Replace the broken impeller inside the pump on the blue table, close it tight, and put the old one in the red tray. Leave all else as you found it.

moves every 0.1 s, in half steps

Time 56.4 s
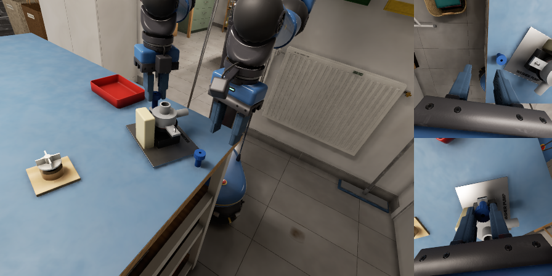C537 R478578388500600500576500565026e483529467 L521572348500600500425500566042e557522419

R500502502500382500500
R500502502500382500500
R500502502500382500500
R500502502500382500500
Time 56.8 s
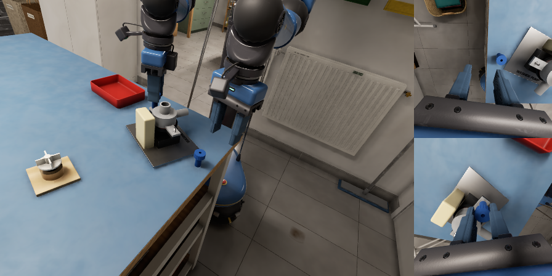C537 R478578388500600500498500600026e483529467 L521572348500600500425500566042e557522419

R500502502500384500500
R500502502500384500500
R500502500500382500500
R500502500500388500510
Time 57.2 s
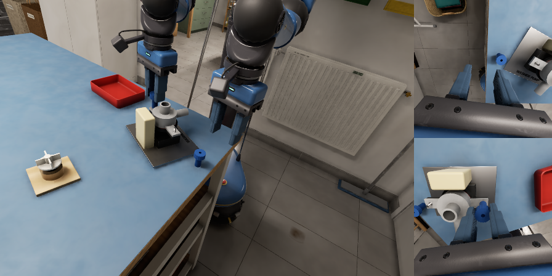C537 R478578388500600500421500562026e483529467 L521572348500600500425500566042e557522419

R500502500500424500500
R500502500500470500500
R500500500500532500500
R500498502500584500500
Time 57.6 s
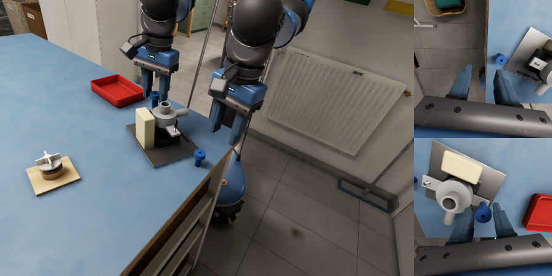C537 R478579388500600500410500543036e483529467 L521573348500600500425500566042e557522419

R500498502500606500500
R500500500500610500500
R500500500500612500500
R500500500500610500500
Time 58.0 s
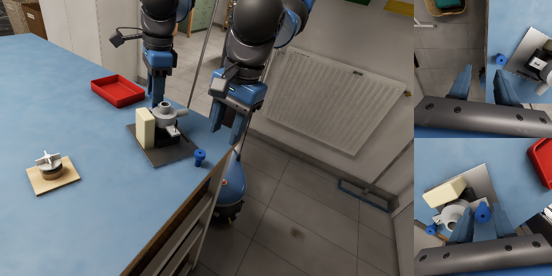C537 R478579388500600500470500595036e483529467 L521572348500600500425500566042e557522419

R500500500500610500500
R500498500500610500500
R500498502500610500500
R500500502500612500500
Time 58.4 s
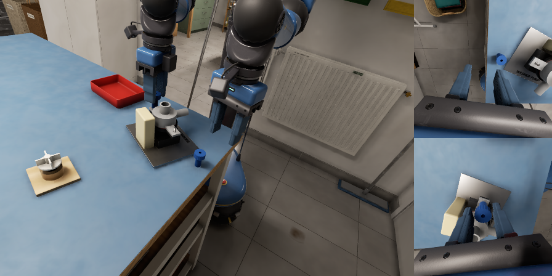C537 R478579388500600500551500586036e483529467 L521573348500600500425500566042e557522419

R500500500500612500500
R500500500500610500500
R502498500500610500500
R502498500500610500500
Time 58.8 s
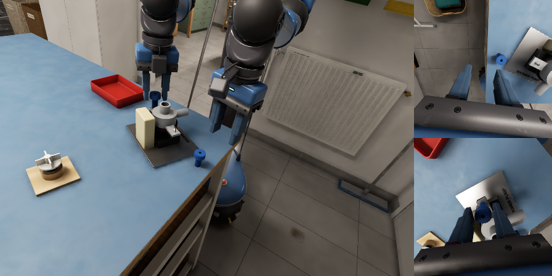C537 R478579388500600500598500519036e483529467 L521572348500600500425500566042e557522419

R500500500500610500500
R500500502500610500500
R500500500500610500500
R500500500500610498500
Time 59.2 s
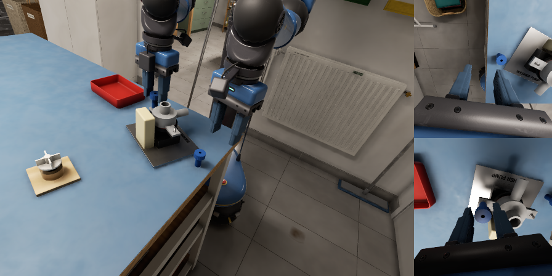C537 R478579388500600500580500440036e483529467 L521572348500600500425500566042e557522419

R500498500500612498500
R500498502500612500500
R500500500500610500500
R500500500500610500482
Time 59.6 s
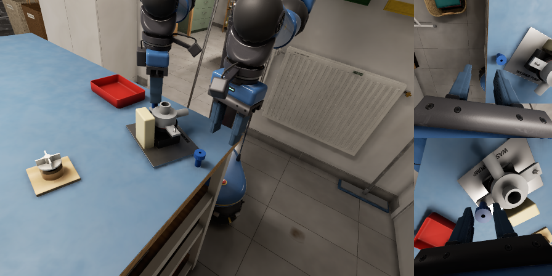C537 R478579388500600500508500400036e483529467 L521572348500600500425500566042e557522419

R500498500500610500500
R500498502500602500500
R500500502500564500500
hold
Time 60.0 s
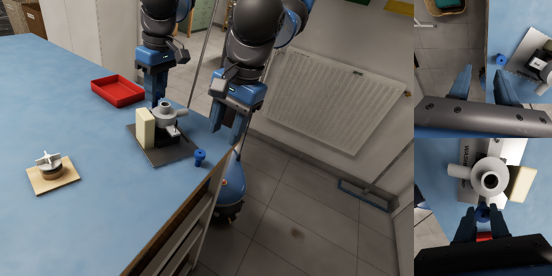C537 R478578388500600500443500418026e483529467 L521573348500600500425500566042e557522419

hold
R500500502500500500500
R500500502500500500490
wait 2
R500500502500454500500
R500500502500406500500
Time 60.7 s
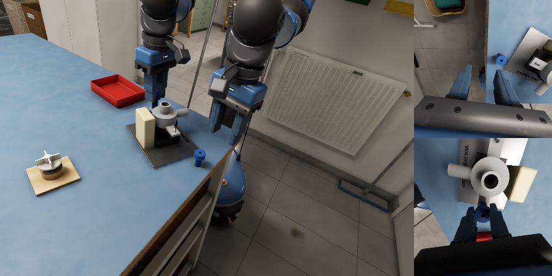C537 R478578388500600500453500412026e483529467 L521573348500600500425500566042e557522419

R500500502500390500500
R500500502500390500500
R500500502500390500500
R500500502500390500500
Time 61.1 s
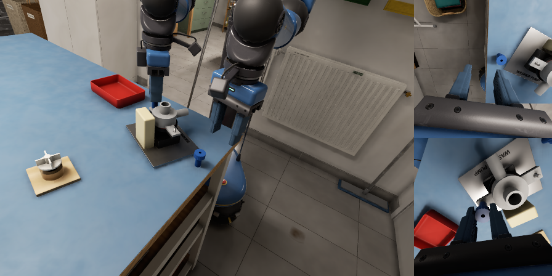C537 R478578388500600500535500406026e483529467 L521573348500600500425500566042e557522419

R500500500500390500500
R500498500500388500500
R500498500500388500500
R500498500500390500500
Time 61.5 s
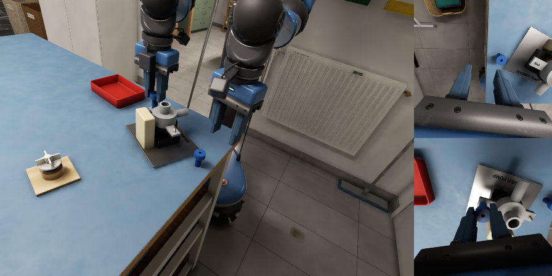C537 R478578388500600500593500463026e483529467 L521573348500600500425500566042e557522419

R500498502498390500500
R500498502498390500500
R500498500500390500500
R500498500500388500500
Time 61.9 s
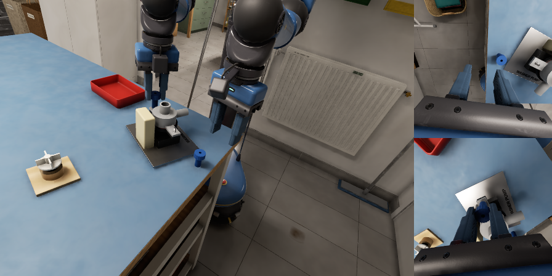C537 R478578388500600500590500544026e483529467 L521573348500600500425500566042e557522419

R500498500500388500500
R500498500500390500500
R500498502500390500500
R500498502500390500500
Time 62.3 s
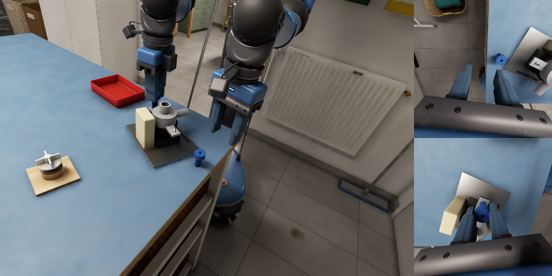C537 R478578388500600500527500596026e483529467 L521573348500600500425500566042e557522419

R500496502500388500500
R500496502500388500500
R500496502500390500500
R500496502500390500500
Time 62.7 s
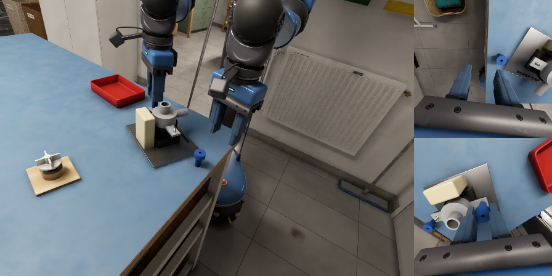C537 R478578388500600500446500584026e483529467 L521573348500600500425500566042e557522419

R500498500500390500500
R500500500500396500500
R500500500500436500500
R500500502500478500500
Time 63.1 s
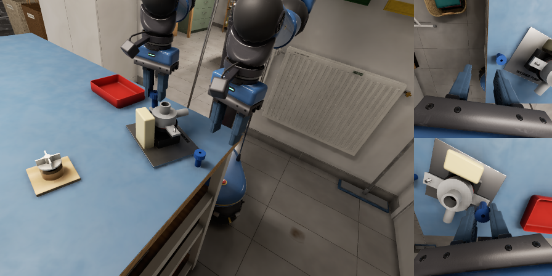C537 R478578388500600500405500530026e483529467 L521573348500600500425500566042e557522419

hold
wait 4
R500498502
hold
hold
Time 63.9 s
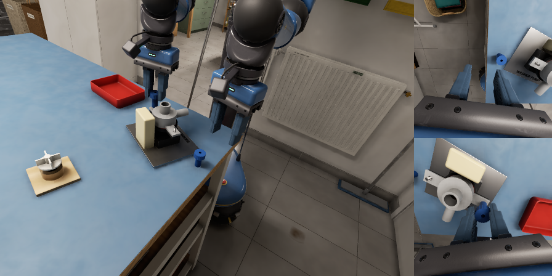C537 R478578388500600500404500529026e483529467 L521573348500600500425500566042e557522419

R496478502 L482498516500508500500
R486464502500504500500 L461498533500514500500
R454484501500510500500 L441498549500520500500
R422518501500518500500 L426500561500526500500
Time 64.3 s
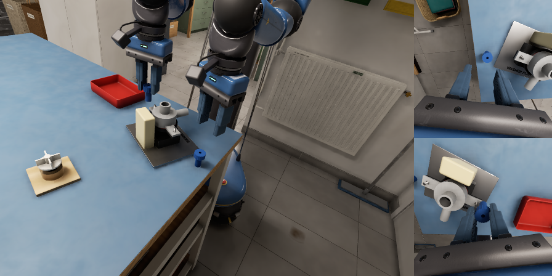C537 R471575388500600500406500534026e481528466 L511572356500600500433500574042e555523422

R409538500500520500500 L419500566500528500500
R407546498500520500500 L417500566500530500500
R409548498498520500500 L419500564500530500500
R415548500498520500500 L426500561502526500500
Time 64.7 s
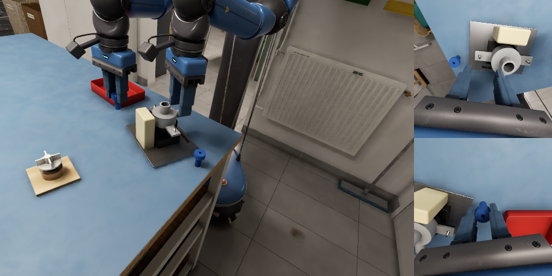C537 R451585388501600500412501548026e473526465 L493573370500600500451501587042e548524429

R438554501500516502500 L443498549502520500500
R464558498500510502500 L460498535500514500500
R486546500 L480500516500508500500
R498526498498500500516
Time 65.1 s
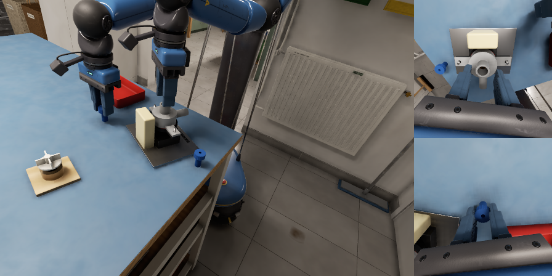C537 R444596388500600500416500554026e468524462 L486572376501600500460501592042e543523431

R502512500 L502500500
hold
R500500502
hold
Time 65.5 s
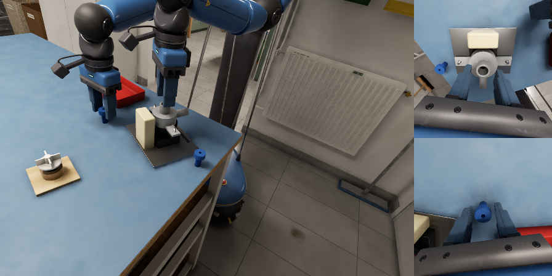C537 R444597388500600500415500553042e468524462 L486572376501600500460500591042e543523431

hold
hold
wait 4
R502500498
hold
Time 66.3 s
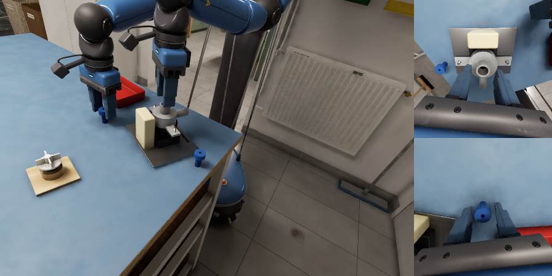C537 R444597388501600500415501553042e468523462 L486573376501600500460500591042e543523431

R500498500
hold
R500496502 L500502500
R500478502 L502514502500500502500
R500456500 L502526502
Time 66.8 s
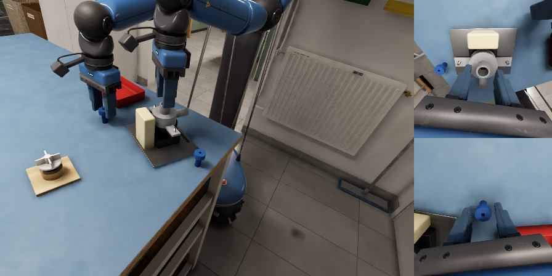C537 R444595388500600500415501553042e469524463 L486574376500600500460500591042e543523431

R498432500 L502530502
R496418502 L500526500500500500476
R494430503500502500500 L500516500
R496452502 L500506500
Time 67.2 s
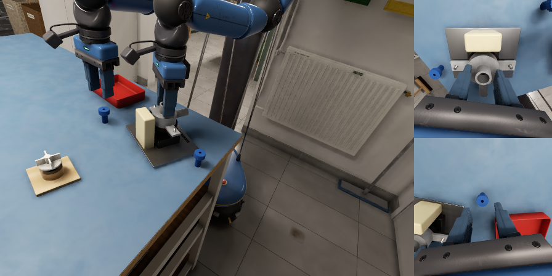C537 R443579388500600499416501554042e469525464 L486579376500600500460500591042e544524432

R498476500 L498502500
R498492500
hold
hold
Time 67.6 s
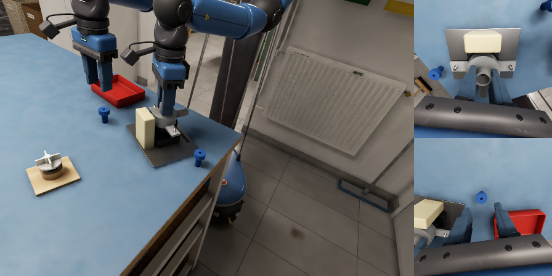C537 R443576388500600500416501554042e468524464 L486580376500600500460500591025e544524432

hold
L502498500500500500490
hold
hold
hold
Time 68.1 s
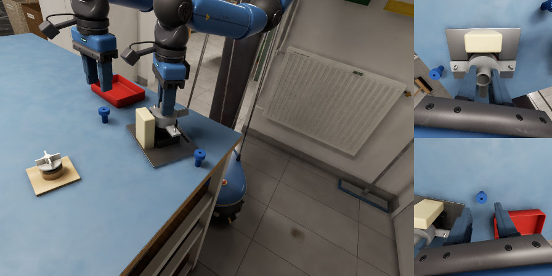C537 R443576388500600500416501554042e468524464 L486580376500600500460500591025e544524432

L500480502
R504500500500502500513 L500458498
R524500495500506500500 L506442483500496500500
R547500489500510500500 L518436464500492500500
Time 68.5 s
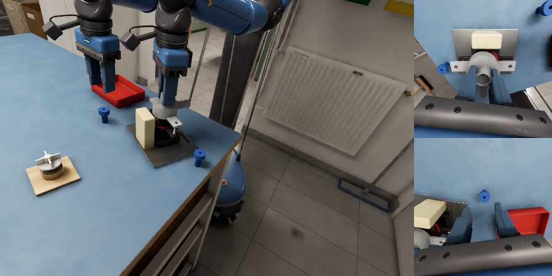C537 R446577387501600500418501557044e469524463 L487570374500600500458500591025e543523430

R572502482500518500500 L529448440500488500500
R592502475500524500500 L535466422500486500500
R602502472500526500500 L539474415500484500500
R604502472500526500500 L539474415500484500500
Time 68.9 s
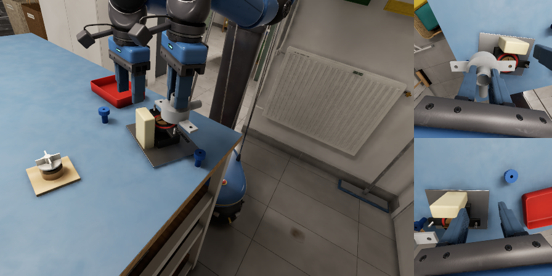C537 R466577382500600500429500570055e477524461 L495562357500600500448500585025e544516421

R600502475500524500500 L537474417500484500500
R594502475500522500500 L534476424500486500500
R574502482500518500500 L526480443498488498500
R551500488500514498500 L516486462498492498500
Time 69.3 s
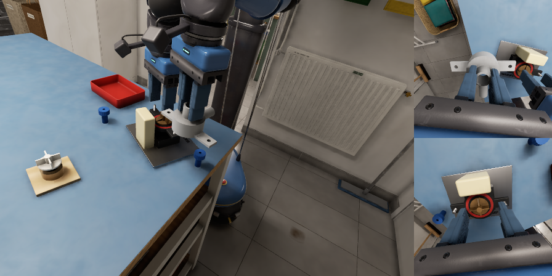C537 R485578377500600500441500581055e485522457 L501558342500600500440500580025e544507410

R526498495 L508492483
R506498499500502500500 L502496496
hold
hold
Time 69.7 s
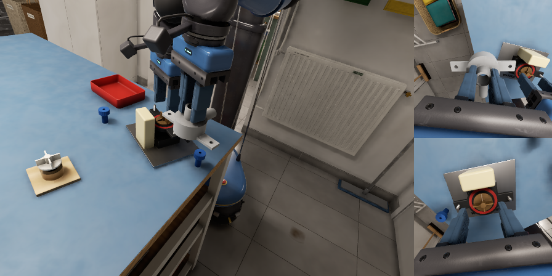C537 R486578376500600500443500582055e486521456 L502558341500600500439500579025e544505408

hold
hold
L502500500
hold
hold
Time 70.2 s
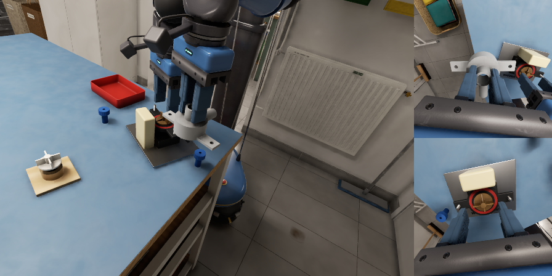C537 R486578376500600500442500582055e486521456 L502558340500600500439500579025e544505408

hold
R500514502
R500528500
R500536500
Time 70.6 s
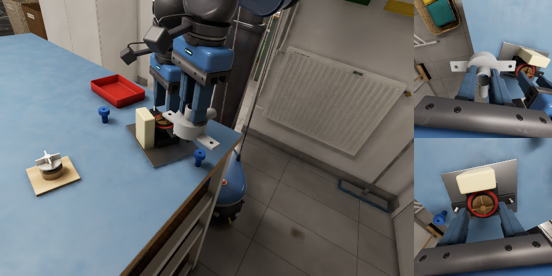C537 R486582376500600500442500582055e486521456 L502558341500600500439500579025e544505408

R500534500
R500528502
R500518500500500500477
R500510500
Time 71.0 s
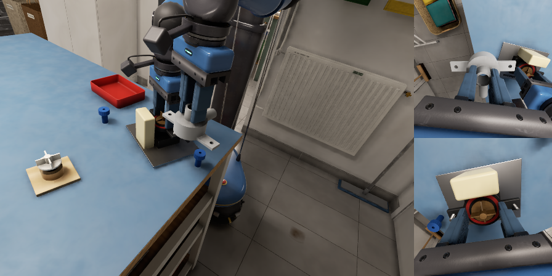C537 R486587376500600500442500582055e486521456 L502558340500600500439500579025e544505408

R500504500
hold
hold
hold
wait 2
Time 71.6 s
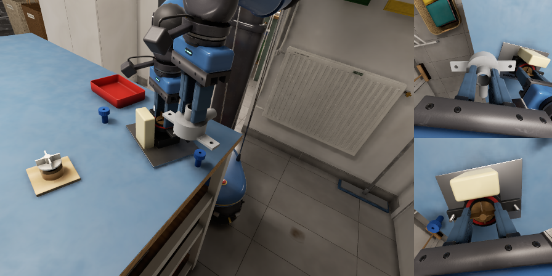C537 R486588376500600500442500582041e486520456 L502558340500600500439500579025e544505408

R500476502
R500450502
R498422502
R491410511
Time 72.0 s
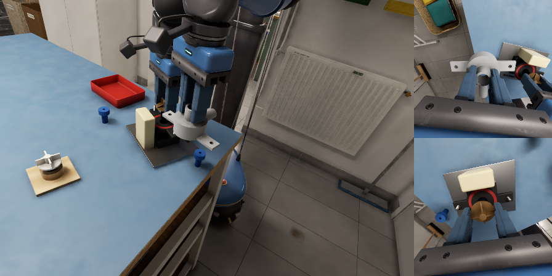C537 R486575377500600500442500582041e486521457 L502558340500600500439500579025e544505408

R470428536
R446458560
R432482576500502500500
R429496581
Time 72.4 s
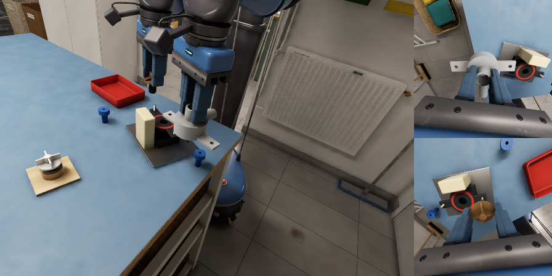C537 R474567390500600499443501582041e482528465 L502558340500600500439500579025e544505408

R429502583500502500500
R429502581498502500500
R429504581494502503500
R430508578494502503500
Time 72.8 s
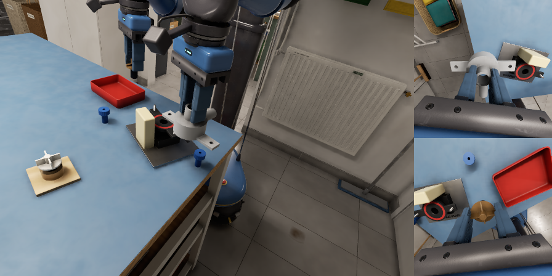C537 R459567407499600496444503583041e478535481 L502558340500600500439500579025e544505408

R434524576502502500500
R438542573510502499500
R443558567 L500500500
R452566556
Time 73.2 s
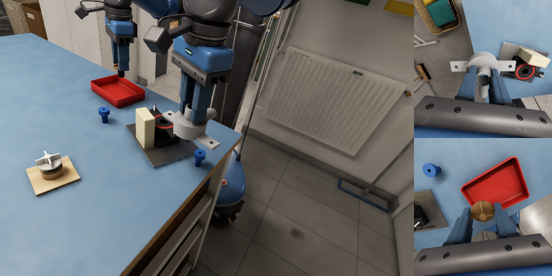C537 R445578423500600500445501584041e476539492 L502558341500600500439500579025e544505408

R465554542502500500500
R477536529
R489518513
R496506504
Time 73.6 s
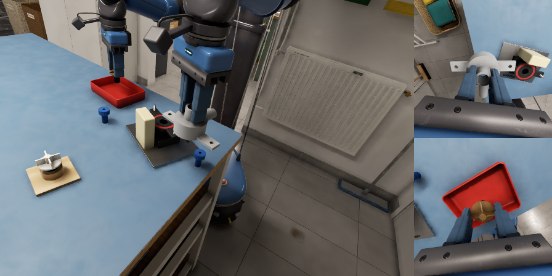C537 R441585428500600500445500584041e477541497 L502558341500600500439500579025e544505408

hold
hold
R502514500
R504530502
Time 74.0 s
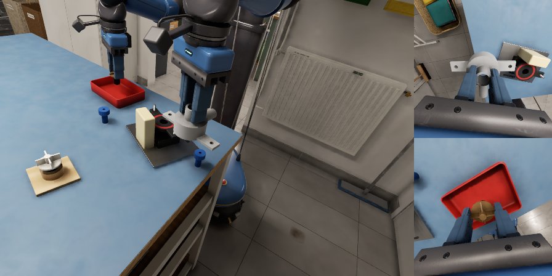C537 R441587428500600501445500584041e477541498 L502558340500600500439500579025e544505408

R504540502
R502540502
R500530500
R500520500498502502514
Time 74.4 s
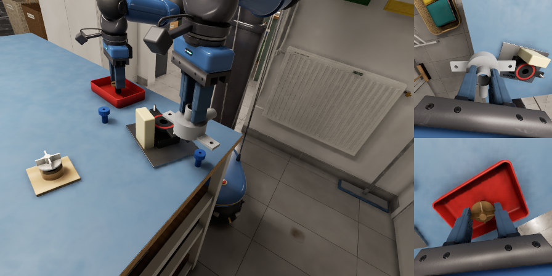C537 R441595428500600500445500584041e478541499 L502558340500600500439500579025e544505408

hold
R500502500500500500500
R500500500
hold
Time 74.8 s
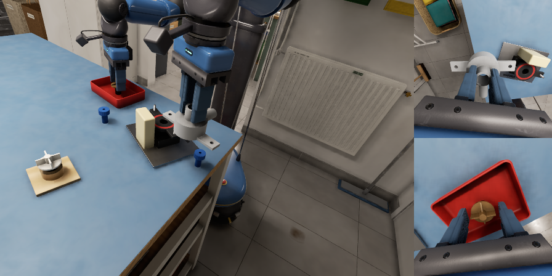C537 R441595428500600500446500584055e478541499 L502558341500600500439500579025e544505408

hold
hold
hold
R500480500
R498460498
